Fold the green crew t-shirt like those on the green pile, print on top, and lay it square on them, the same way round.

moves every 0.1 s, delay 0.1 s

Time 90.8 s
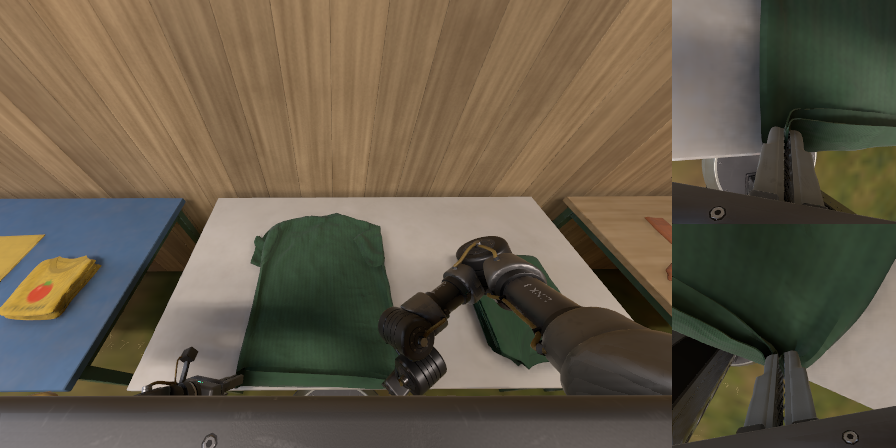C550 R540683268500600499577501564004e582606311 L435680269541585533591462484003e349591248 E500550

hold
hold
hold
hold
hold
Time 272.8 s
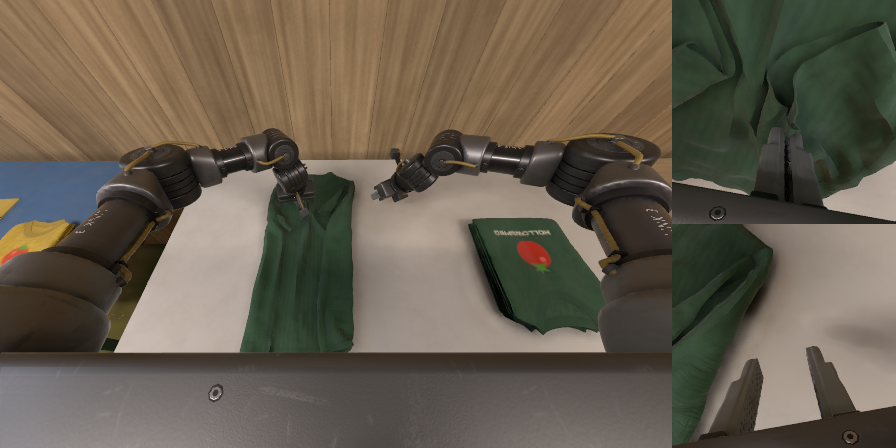C555 R535641381476586546589501546039e604562322 L466651383496594535401500488003e417571330 E500555

R464501496496514498500 L479479509502517500500
R462502495496515498500 L479478510503519500500
R465502495496515498500e448500514 L480480509503520500500
R469502496496515498500e451499511 L483482509504520500500
R472502497496514498500e454499508 L485485507504519500500
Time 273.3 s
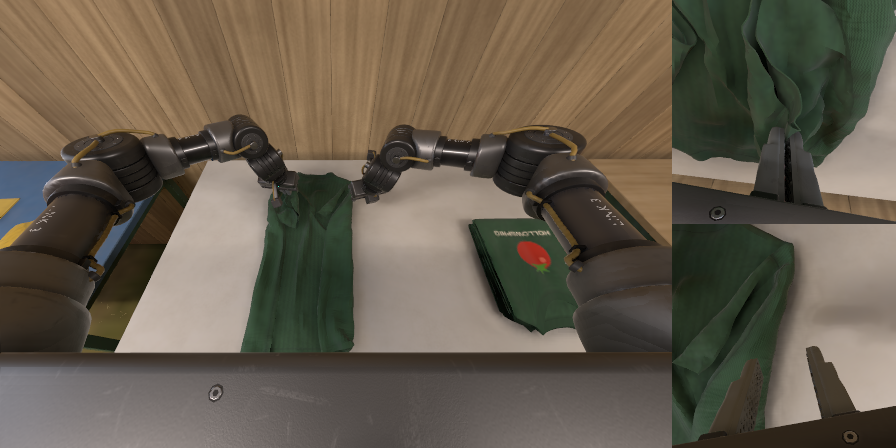C555 R518643379489589544597501522039e581563330 L457642387508592539402500521003e402564327 E500555

R474503496497512499500e459501505 L486488506505519500500
R474502496497510500500 L486488506506519500500
R476502497498509500500 L487489505506519501500
R477502497498509500500 L488489505506519501500
R478504497498509500500 L488490505506519501500
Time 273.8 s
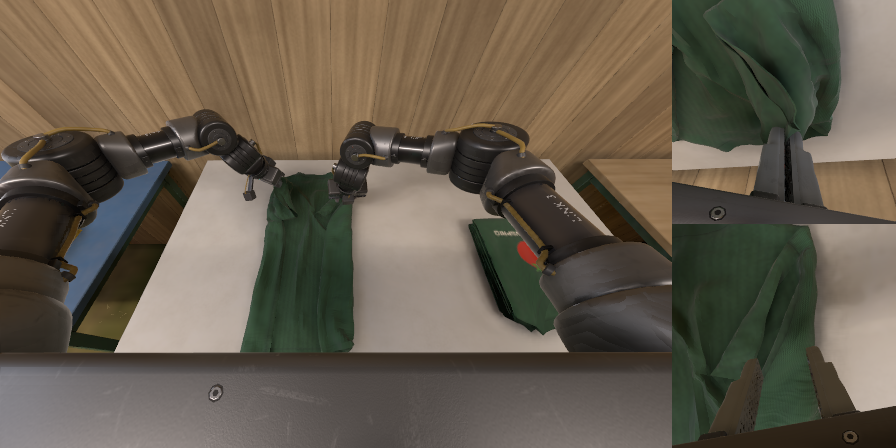C555 R505644378498591541600501504039e563564331 L450636390521588543414495551003e390561322 E500555

R478504497498508500500 L489491505506520501500
R479504497498508500500 L490492505506520501500
R481504498498509500500 L490492504506519501500e487493493
R483504498498509500500 L491493503506519500500
R485504498498509500500 L492493502506519500500
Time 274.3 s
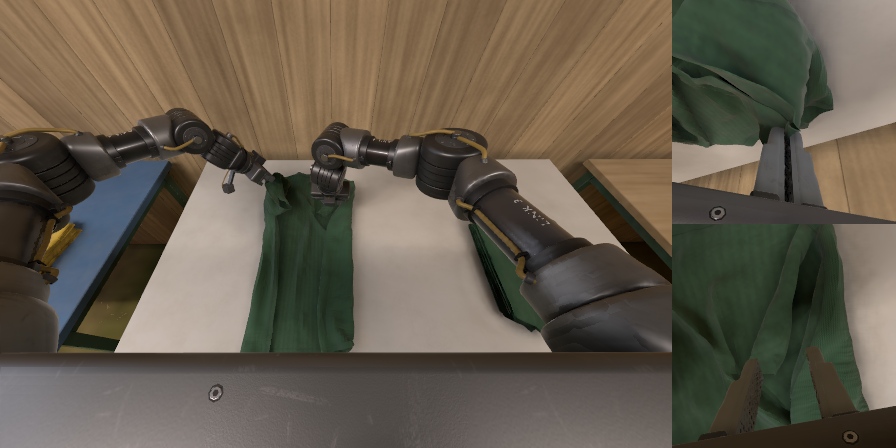C555 R495646377504593537599501489039e547566330 L445632393534584542436488576003e382558318 E500555

R486505498498508500500 L494496501506519501500
R489505498498508500500 L495496501506518501500
R492505498498507500500 L497498501504515501500
R495503499499505500500 L498498500503511501500
R498502500499503500500 L500499500502506500500
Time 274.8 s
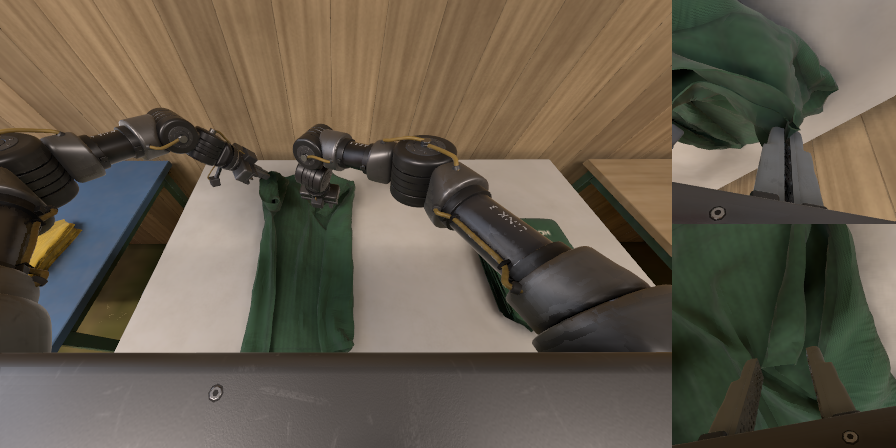C555 R490648376508594533597500476039e536567327 L443630393545581538459480589003e379557316 E500555

R500500500
hold
hold
hold
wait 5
R501504500
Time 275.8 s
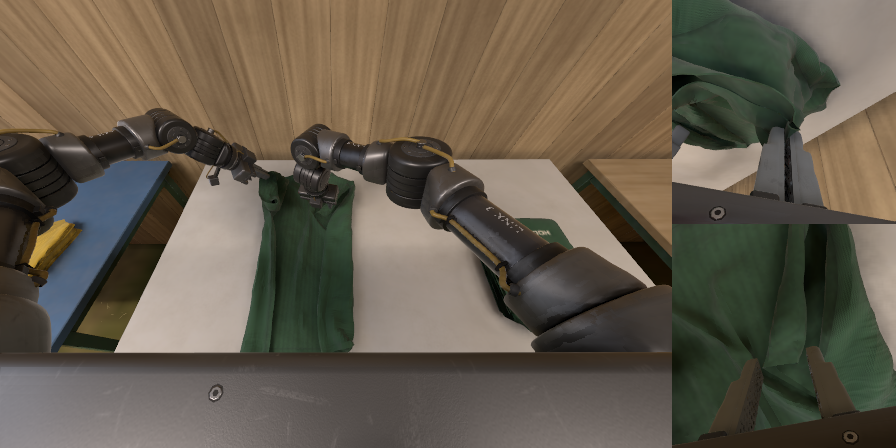C555 R490648376509594532597500475039e535567326 L443630393546581538461480590003e379558316 E500555

R503508500500500500497
R504515499
R505518500
R504521501
R503519504
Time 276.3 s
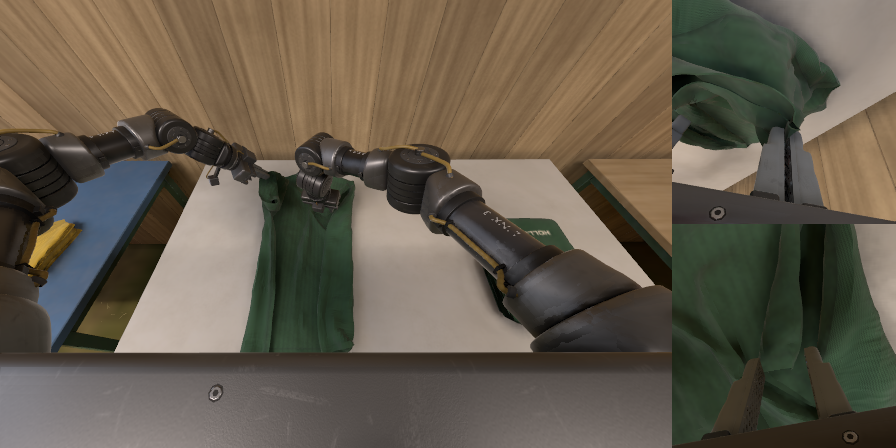C555 R492655376509594532597500475036e536571326 L443630393545581538461480590003e379557316 E500555

R501516505
R501511505
R500505503
hold
hold
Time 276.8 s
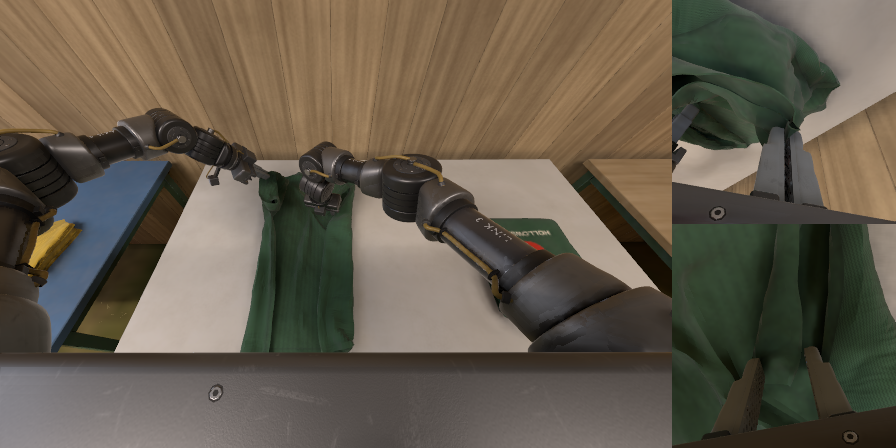C555 R492660378509594532597500475036e534574324 L443630393546581538461480590003e379558316 E500555

hold
R500500500501500500490
R500500500500500500490
R500501499500500500490
R500500500500500500490
hold
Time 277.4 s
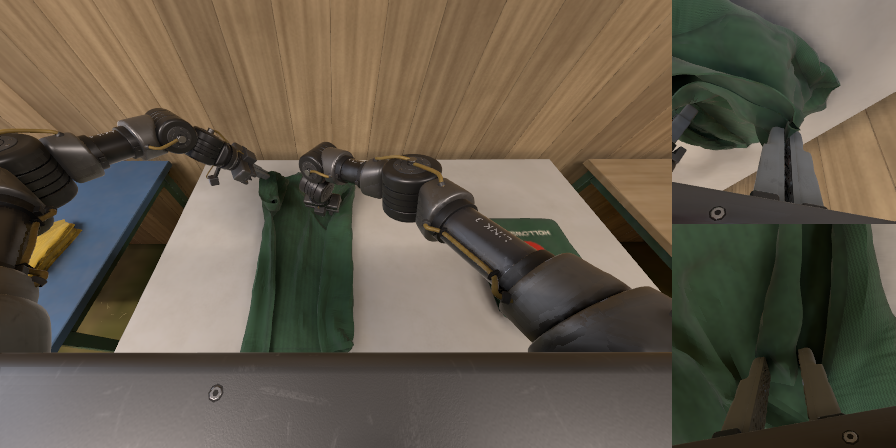C555 R492661378509594533597500475026e534574324 L443630393546581538461480590003e379558316 E500555

hold
R500500499500500500490
hold
hold
R501500500500500500497
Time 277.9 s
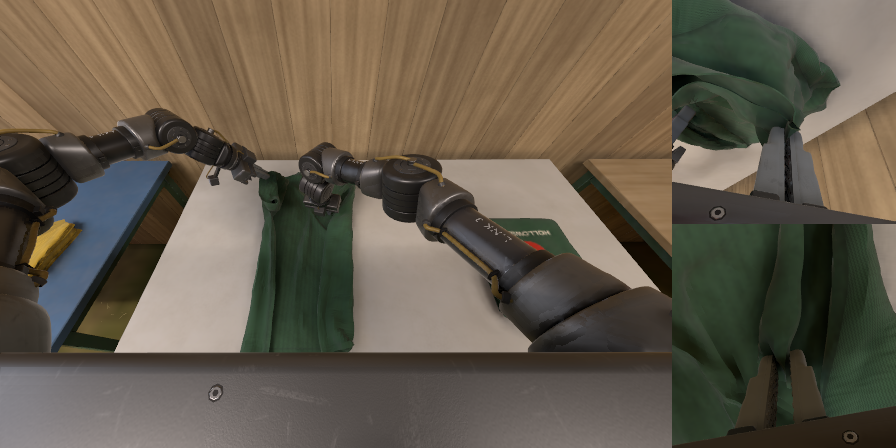C555 R492661378509594533597500475013e534574324 L443630393546581538461480590003e379558316 E500555

hold
R500500500500500500503
R500500500500500500495
R500500500500500500495
R500500500500500500495
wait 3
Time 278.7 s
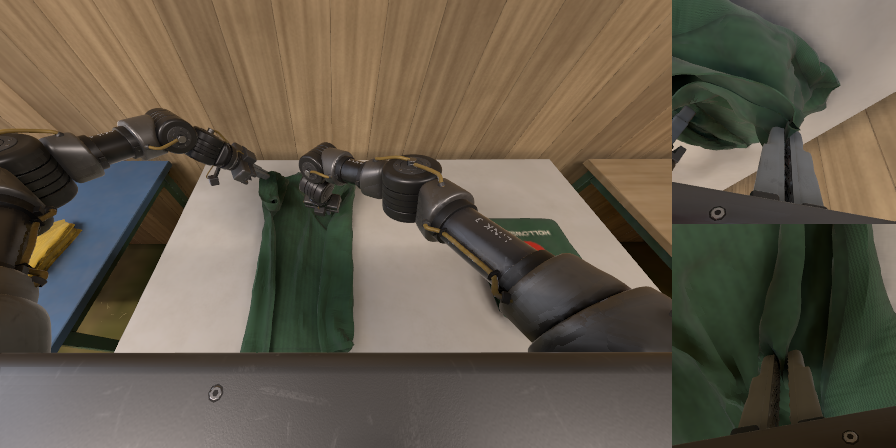C555 R492661378509594533597500475004e534574324 L443630393546581538461480590003e379558316 E500555

hold
hold
hold
R501500500500500500490
hold
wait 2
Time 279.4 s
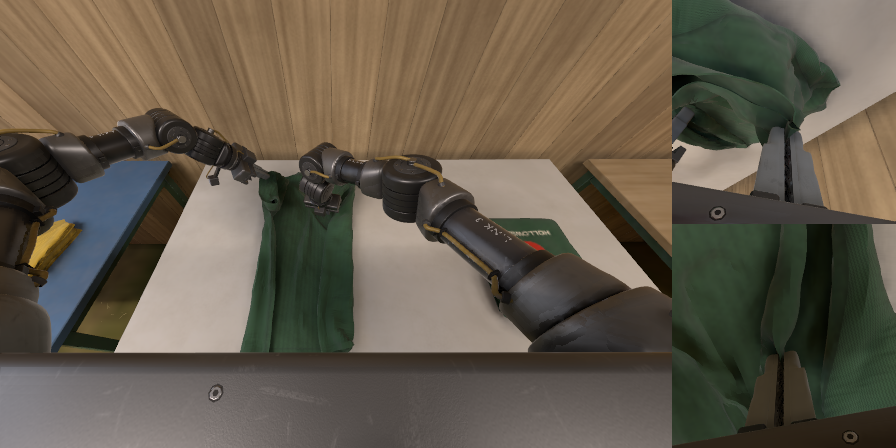C555 R492661378509594533597500475003e534574324 L443630393546581538461480590003e379558316 E500555

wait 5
R500499500
hold
hold
hold
hold
R498495500501497500500
R495489502502494500500
R492482504504490500500
R489479507505487500500
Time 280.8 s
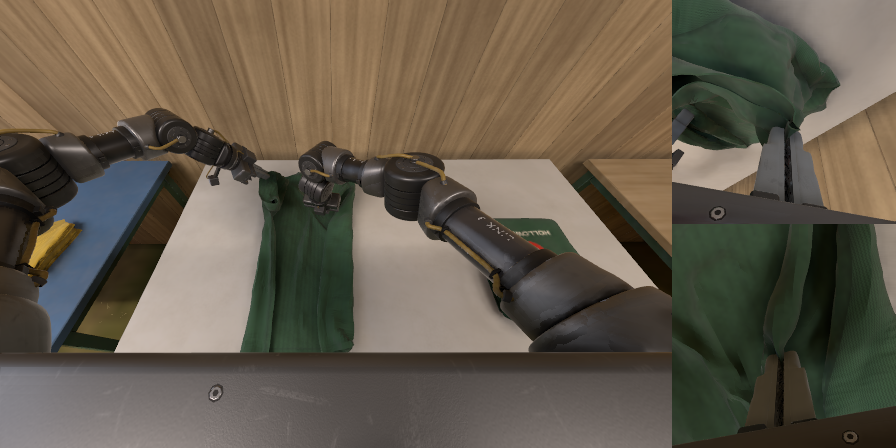C555 R491658378507594535598500480003e536572325 L443630393546581538461480590003e379558316 E500555

R485482508505485500500
R482488509505486501500
R478494511506488502500
R475497514507489504500
R474500515507491505500
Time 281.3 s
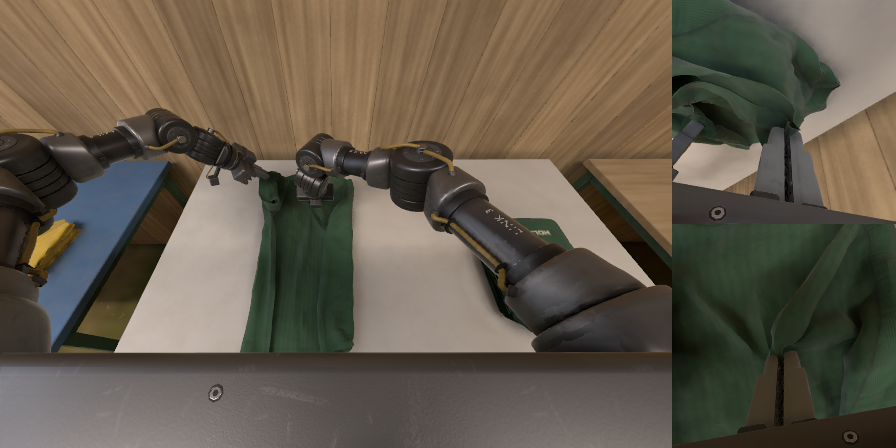C555 R482651383497590544600502503003e536569326 L443630393545581538461480590003e379558316 E500555

R475500516506492505500
R475501515505493505500
R475501514505493504500
R480501512504495503500
R485500509503496503500
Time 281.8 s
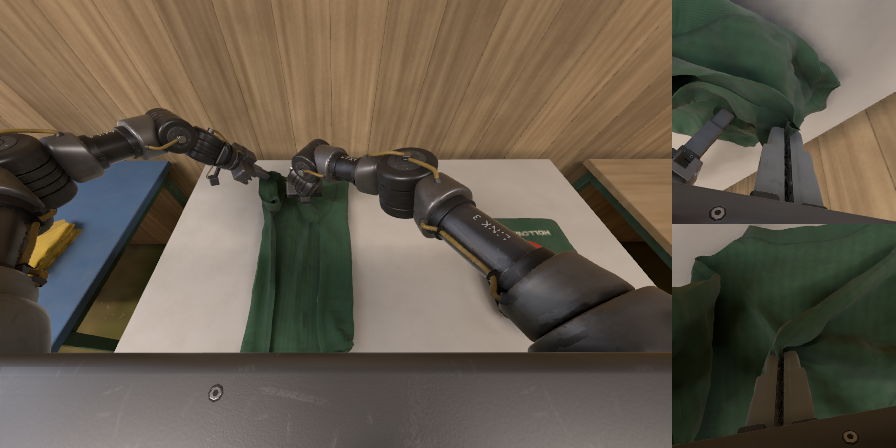C555 R470652391484585551598508517003e529572323 L443630393545581538461480590003e379557316 E500555

R493500505502498502500
hold
R500500500
hold
hold
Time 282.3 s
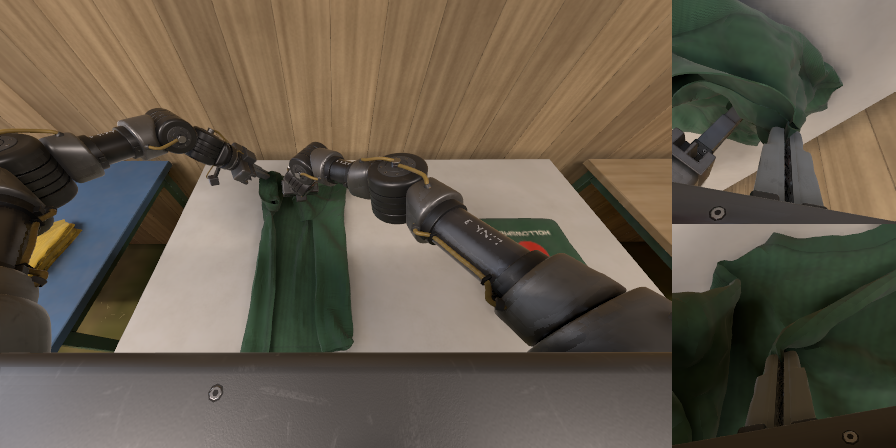C555 R467652393481583552598510519003e527573322 L442630393545581538461480590003e379558316 E500555

hold
hold
hold
R504500500500500499500
R507500499
R512500498499500498500
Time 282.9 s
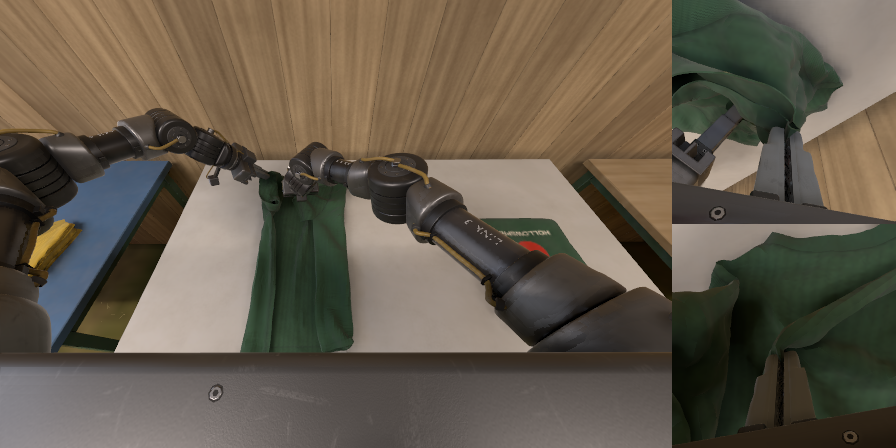C555 R469652393482583552598509519003e529572323 L443630393546581538461480590003e379558316 E500555

R515501497498500497500 L500500500500501501500
R517504497498501497500
R515508497498502497500
R511512497498503497500
R507514498498503497500
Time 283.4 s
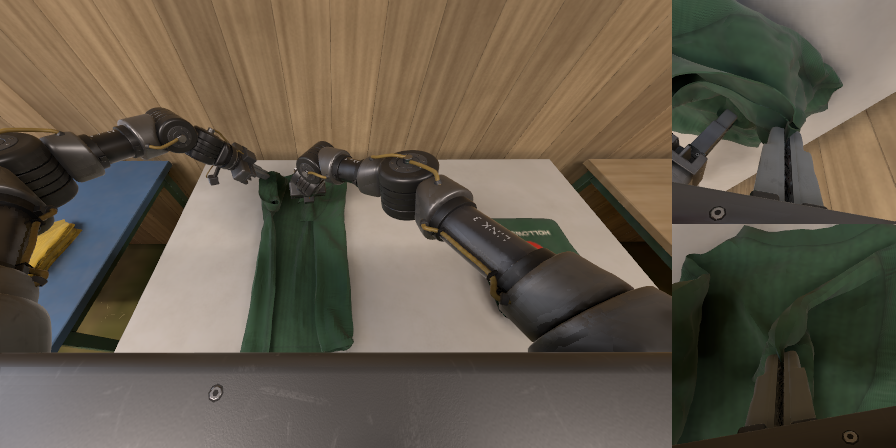C555 R475655391488586550599505516003e532573324 L442630393545581538462480590003e379557316 E500555

R504513499498502498500
R502509499499501499500
R501505499
hold
hold
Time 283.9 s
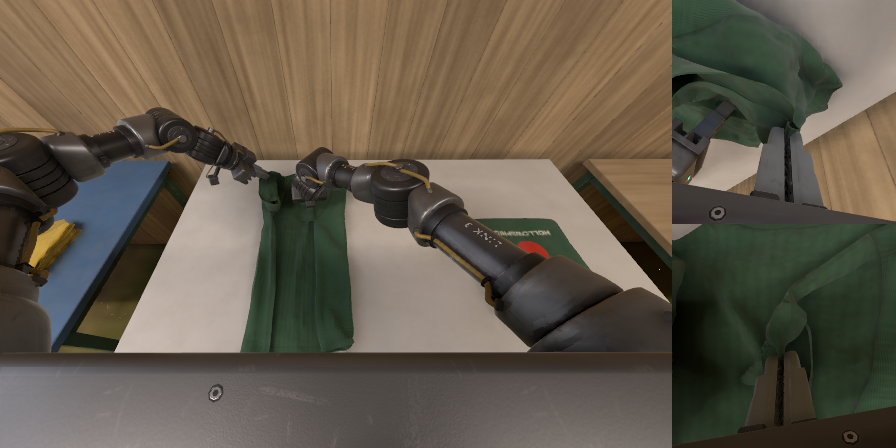C555 R476659391490587549599504514003e529576322 L442630393545581538462480590003e379557316 E500555

hold
R500499501500500500512
hold
hold
R500500499
R500500499500500500515
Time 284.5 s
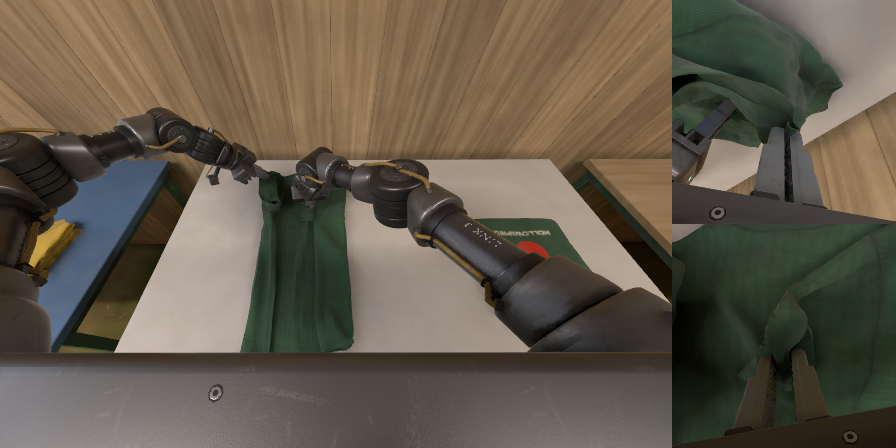C555 R476659391490587549599504514015e529576322 L442630393545581538462480590003e379557316 E500555

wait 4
R500499500
hold
hold
hold
R502490497
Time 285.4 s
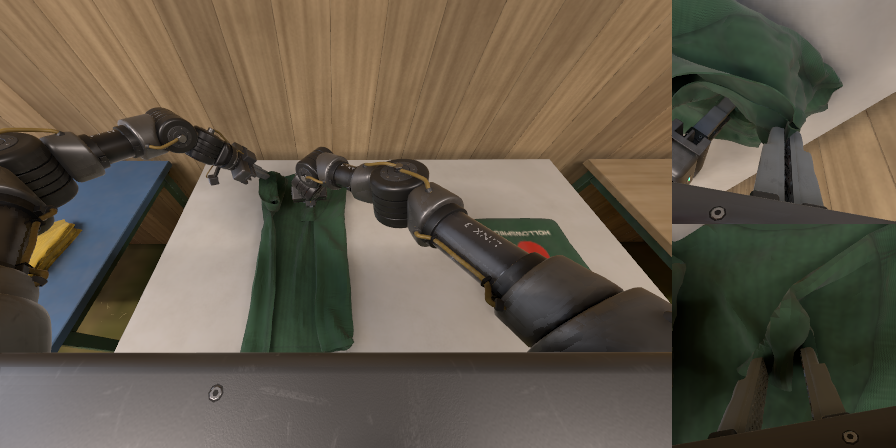C555 R476659391490587549599504514030e529575322 L442630393545581538462480590003e379557316 E500555

R504480494500499500504e517483512
R509470489500497500500e530477517
R514466484500494499506 L501499499
R519471482500490497500
R522481481500485494500
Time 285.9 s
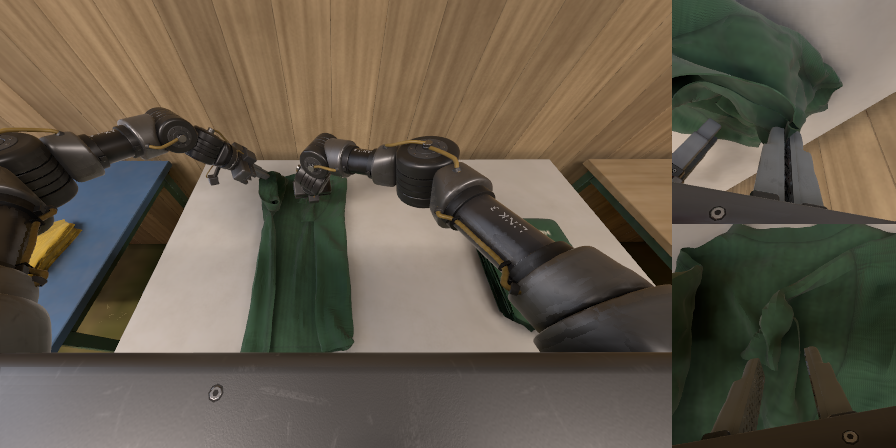C555 R481645385487587548598502522036e544566329 L443630393545581538462480590003e379557316 E500555

R525489480499483493500
R529491480500483493503
R534492479500483493500e542485506
R538494478500483493500e543485504
R541494478499483493500
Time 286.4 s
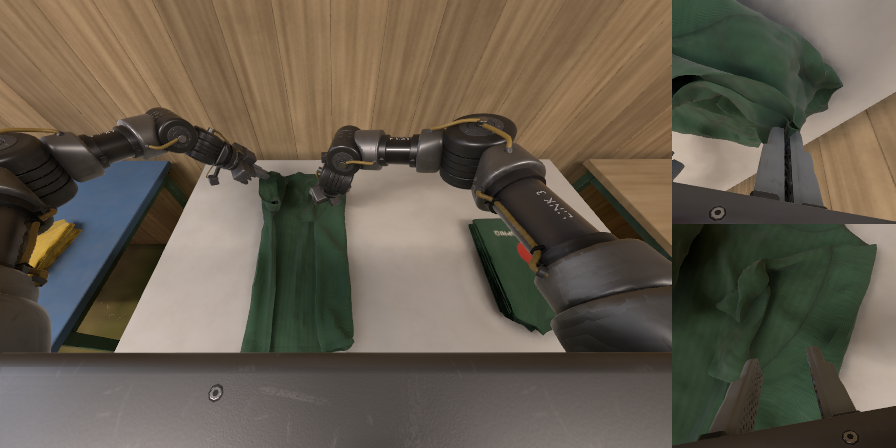C555 R496640375484588545587491549039e564559332 L442630393545581538462480590003e379557316 E500555

R545496478499484493503
R546496479500484494500
R547498479500485494500
R547499479500486494500e547489492
R545500481500487495500
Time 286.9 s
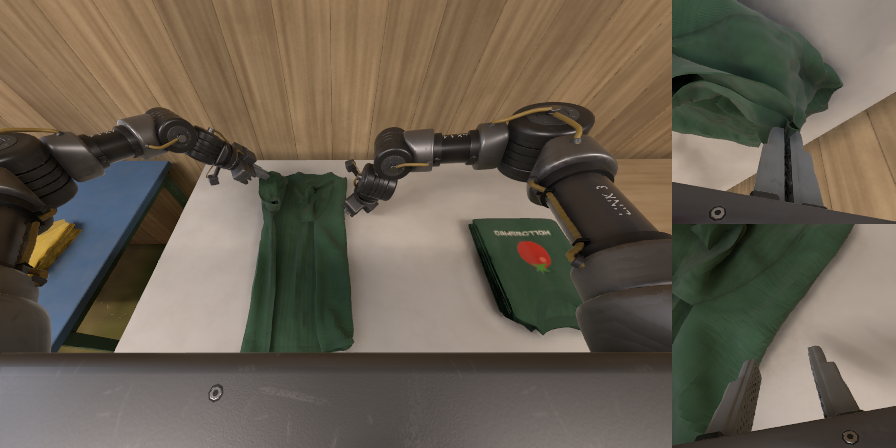C555 R518639364483590540569482570042e587554330 L442630393545581538462480590003e379557316 E500555

R538499484500489496500
R528500488499493497503
R515500494499496498500
hold
hold
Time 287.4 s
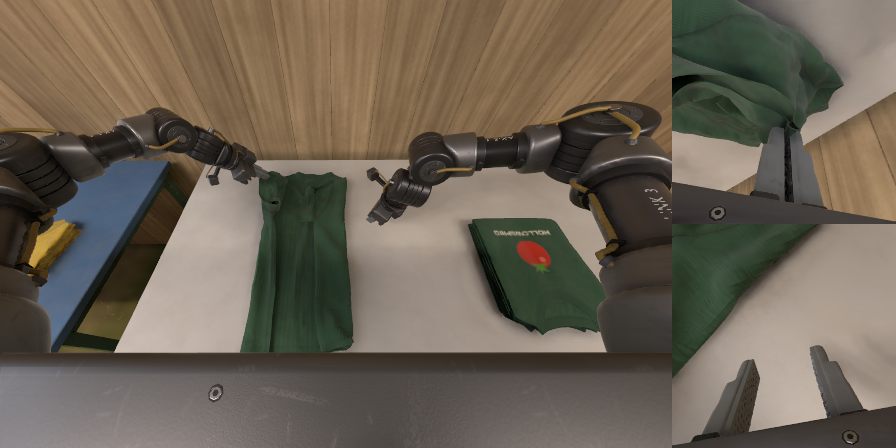C555 R530639359482591538560480578045e600553326 L442630393545581538462479590003e379557316 E500555

hold
hold
hold
hold
hold
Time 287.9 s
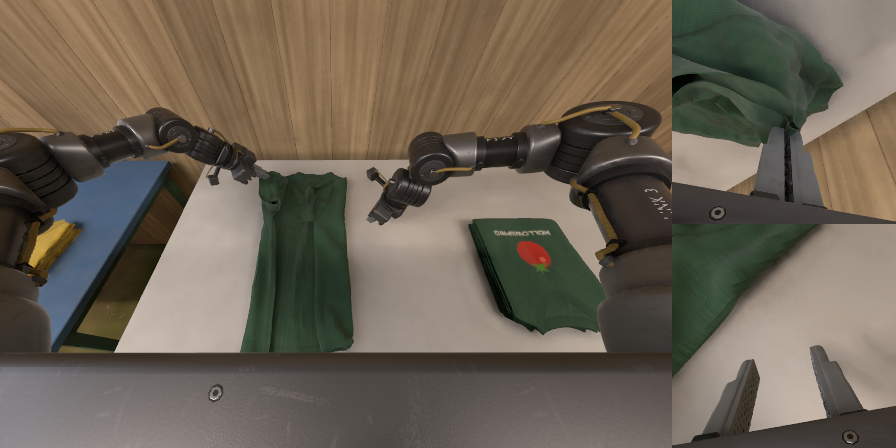C555 R530639359482591538560480578045e600553326 L442630393545581538462480590003e379557316 E500555

hold
L506502500500498500500
L513504501499496501500
L523507501498494501500
R501500500 L528510502498493502500
L531513501498492503500e524504514
L530515501498492503500
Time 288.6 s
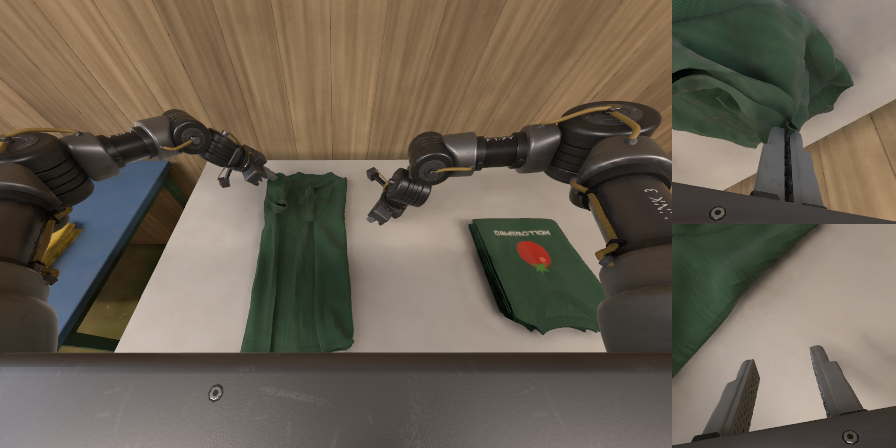C555 R530639359482591538560480578045e600553326 L452634394540583539454481587003e387560321 E500555

L529516501498492502500
L528518500498493502500
L527519500498493502500
L525519500498494501500
L520517499498495501500
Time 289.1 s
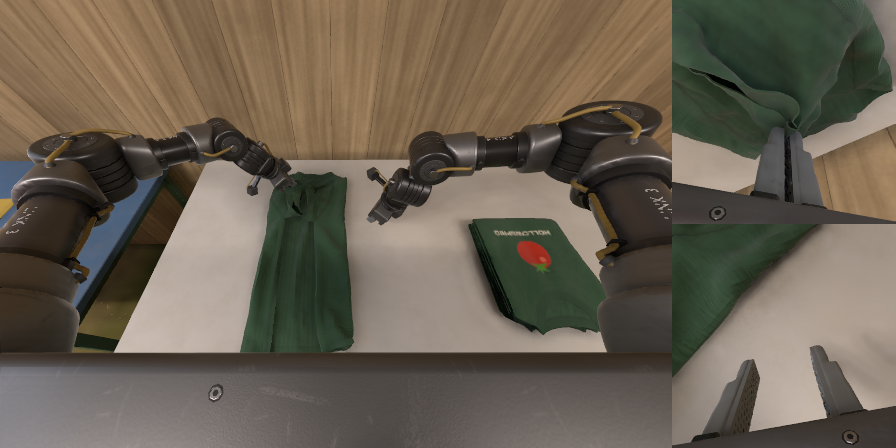C555 R530638359482591538560480578045e600552326 L466642394532586541444482581003e401565327 E500555

L514513500499496501500
L507507499
hold
L500500500
hold
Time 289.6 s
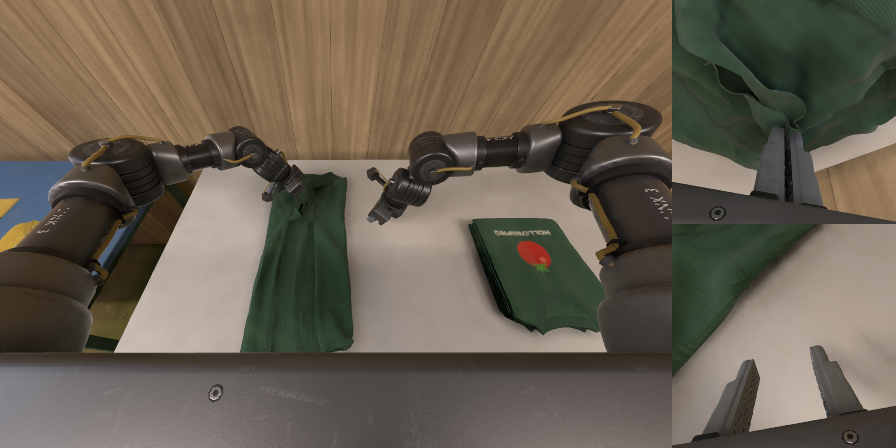C555 R530639359482591538560480578045e600552326 L471647393529586541441483579003e405567328 E500555

hold
L500499500
L501500500500499500500
L503503502
L507507504500498500500
L511512506500497500500
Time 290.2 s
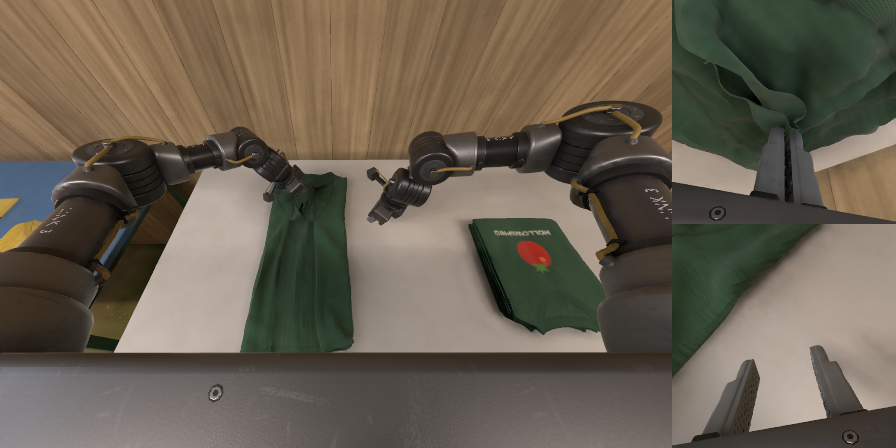C555 R530638359482591538560480578045e600552326 L472648394529586541440483578003e407568328 E500555

L514515508500496500500
L514518509500495500500
L512516509500496500500
L509514507500497500500e519507502
L506509505501498500500e513503502
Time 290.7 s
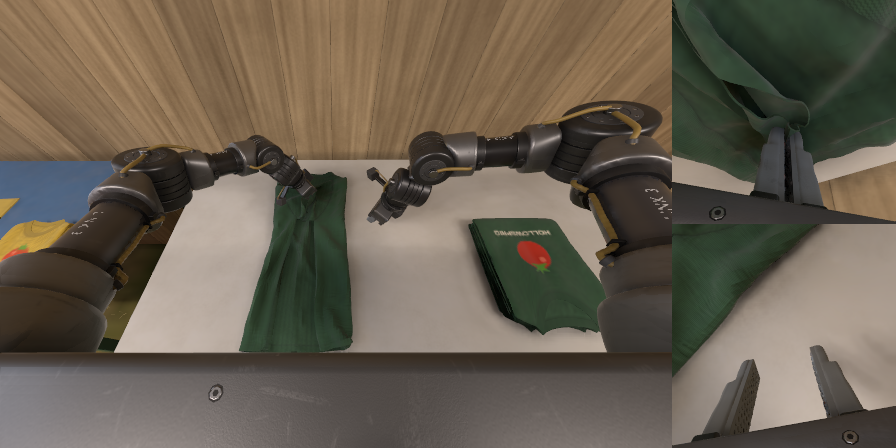C555 R530639359482591538560480578045e600552326 L478656398526587542435483574003e418573329 E500555

L503505503
hold
hold
hold
hold
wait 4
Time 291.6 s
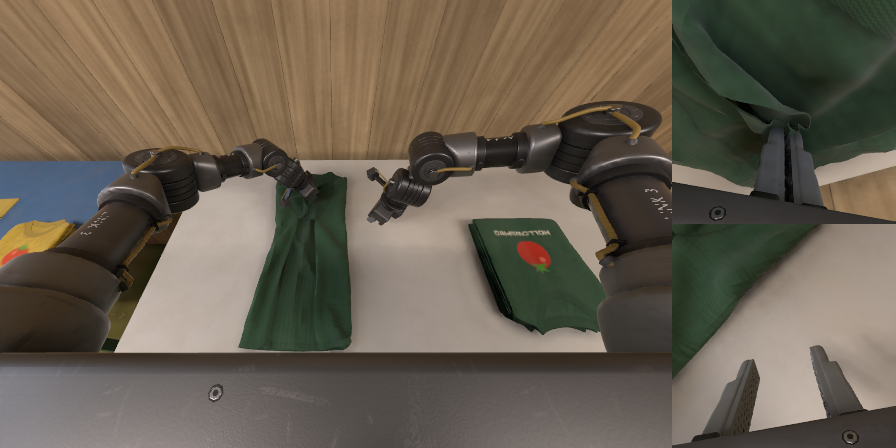C555 R530639359482591538560480578045e600553326 L479657399526586543434483573003e419574330 E500555

hold
L500500500500500500510
hold
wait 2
L500499500500499500513
hold
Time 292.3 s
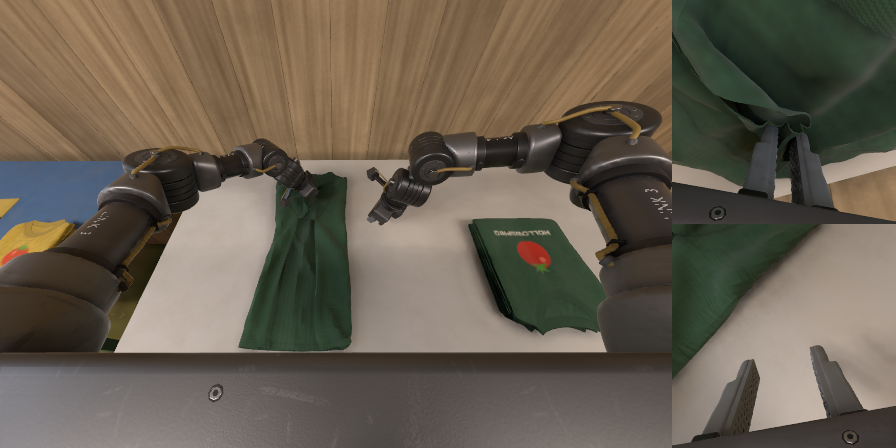C555 R530639359482591538560480578045e600553326 L479657399526586543434483573019e419574329 E500555

L501499500500500500500
hold
hold
hold
L498492497500500500503
L495483495500500500505
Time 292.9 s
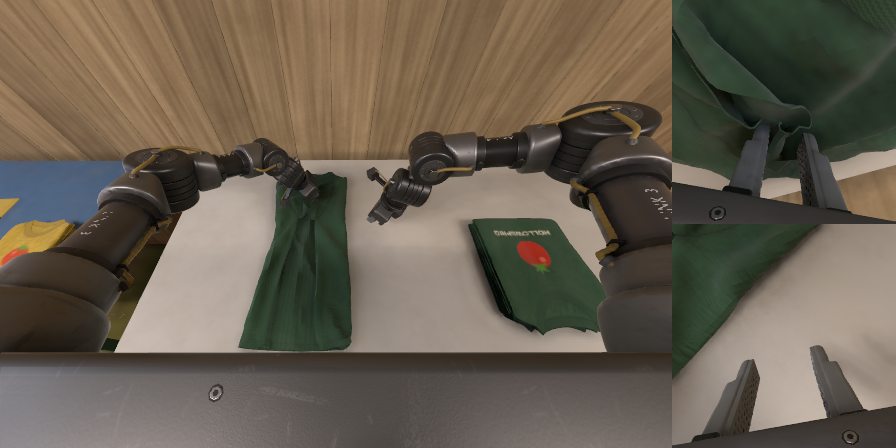C555 R530639359482591538560480578045e600553326 L479657399525586543434483573026e419573330 E500555

L490474491499498500500
L486472487498495499503
L482474484497490498500
L478481483496486498503
L476486481495484498500
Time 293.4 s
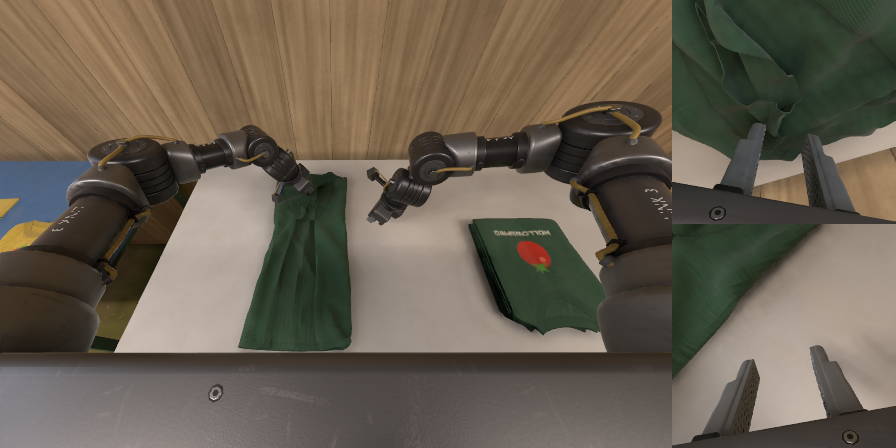C555 R530639359482591538560480578045e600553326 L473645393523587543427486567036e407567328 E500555

L474488480495483498500
L472489478495483497500e477492493
L470490477495483497505
L467493475495483498500
L465495473495484498500
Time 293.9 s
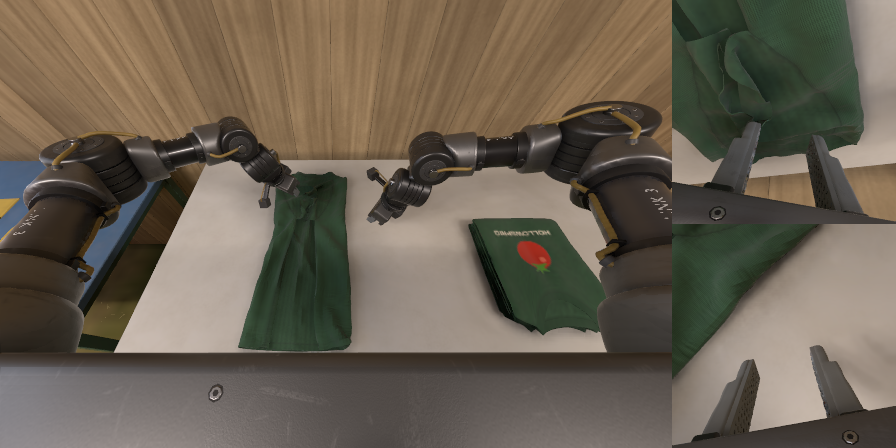C555 R530639359482591538560480578045e600553326 L459639383514590542410494544041e395564324 E500555

L464496473495484498500
L465497474495485498503
L471499478496488498500
L479500483497492499500
L489501491498496499500
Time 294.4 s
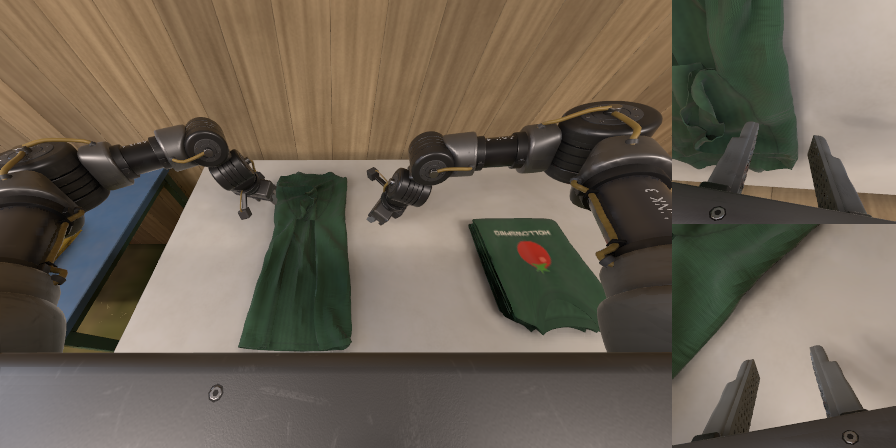C555 R530639359482591538560480578045e600553326 L442637371508592538402500520044e383563318 E500555

hold
L500500500500500500500
hold
hold
R494500500500504500496 L503500498500499500497
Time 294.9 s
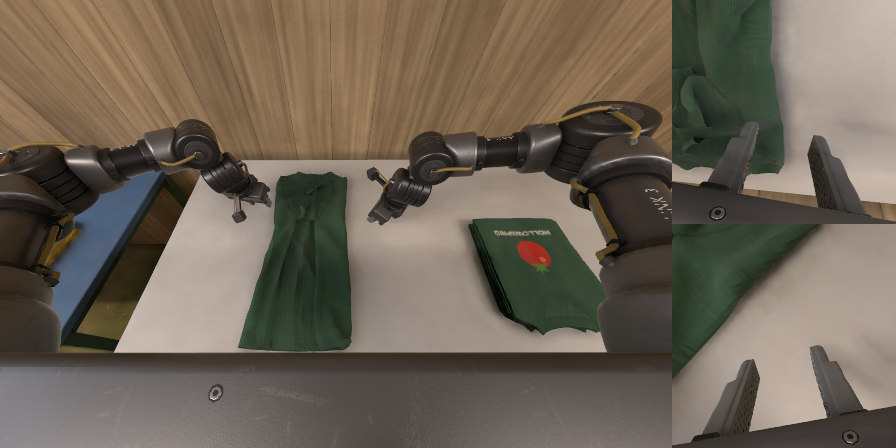C555 R530639359482591538560480578045e600552326 L440638369507593537402500518044e382563317 E500555

R487500502499508501489 L507501497499499500490
R478502503498512502500 L511503495499499500500
R473503503497515503494 L512505494499498500493e511498507
R472505503496518503500 L513507493498498501500e512494509
R474506503496518503493 L513507493498498500494e513492509
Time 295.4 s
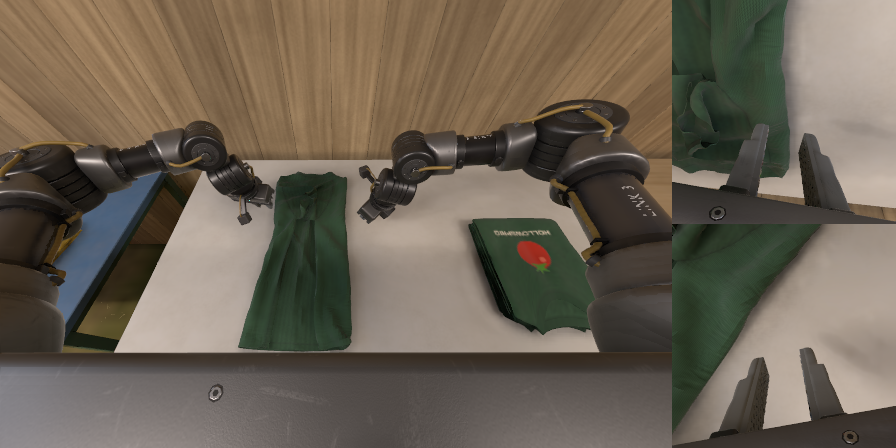C555 R522640360486592538573484566028e586554330 L445639367506593536401500516027e386563320 E500555

R476508503496518503500 L513510493e512498507
R478509502497518504493 L512511495499498500493
R480511502497518504500 L510513495498498501500
R482512501497518503495 L508514496498498501495
R483513501496518503500 L508516496
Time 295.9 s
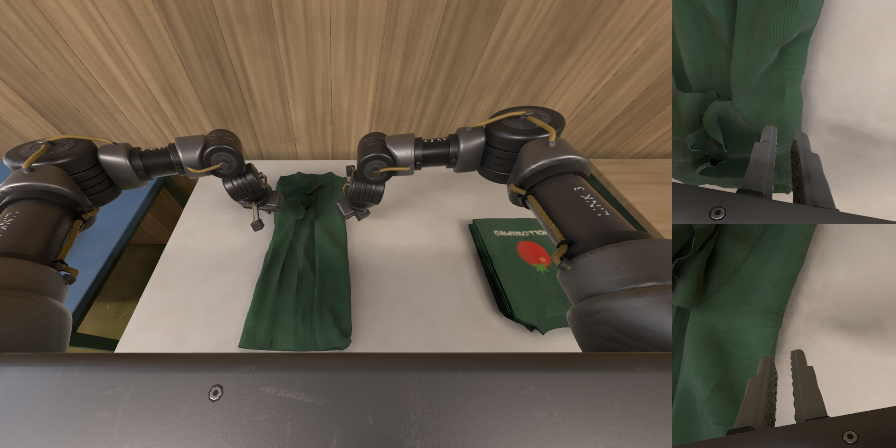C555 R510644362492593535591493540008e571559332 L450645364504594533401500513009e393564323 E500555

R485514500496518503492e477509500 L507517497499498500492
R488515500497518503500 L505518497498498500500
R490517500497517503500 L504518499
R492524500498512503500 L504523499499499500500
R493529500499506502500 L504526499
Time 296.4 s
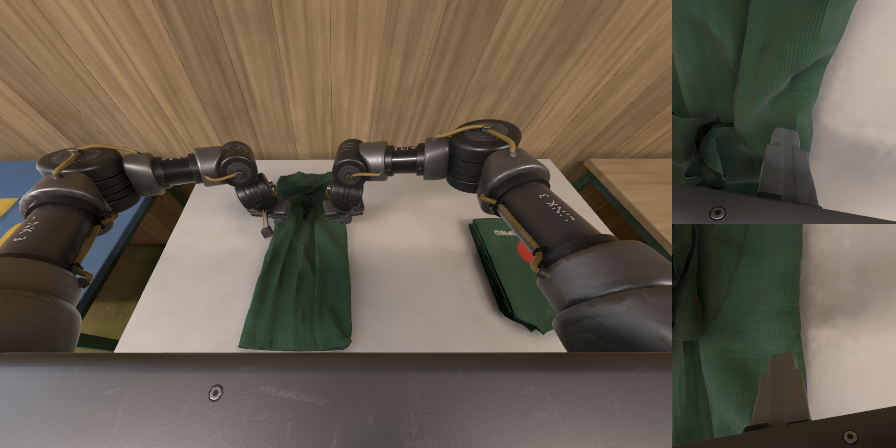C555 R504652362497595531599499511000e561566331 L453653363503595531400500510000e396570324 E500555

R496527500 L502524499
R497520500500500500500 L501518500
R499511500 L500510500
hold
R500501500
